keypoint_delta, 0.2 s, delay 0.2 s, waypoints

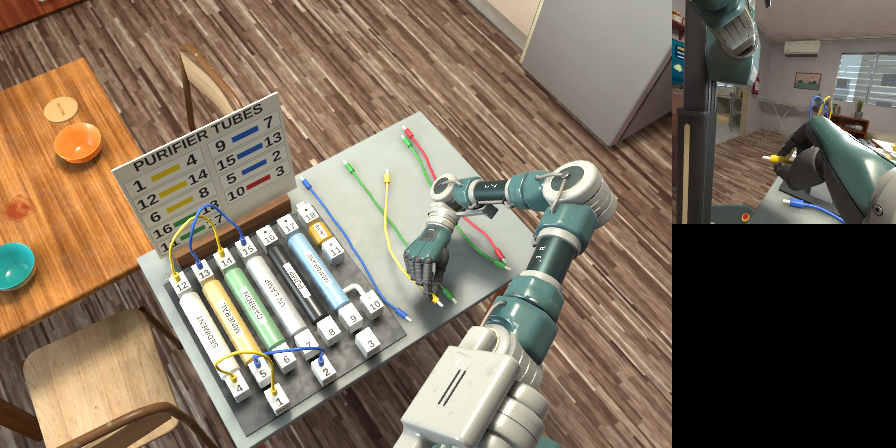R 192 1178 516, 2 64 -77, -65 -58 -50, 0, tips 15 37 123, 16 57 126, 6 45 63, -10 42 56, -22 41 51. Base. Camera 2092, 0 87 50, 100 1 0

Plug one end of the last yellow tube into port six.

R448473475458497498467490497t507540477i509458473m500500501r500500500l501499501 B500500500
